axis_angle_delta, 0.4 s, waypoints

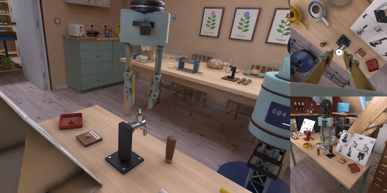R 828 -307 204, 0 0 -100, 55 -83 0, 46. Camera 1210 48 421, -69 -62 -37, -68 73 7

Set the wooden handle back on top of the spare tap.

position: -1.1 2.4 1.0; rotation: 0.00 0.00 1.00 34.0
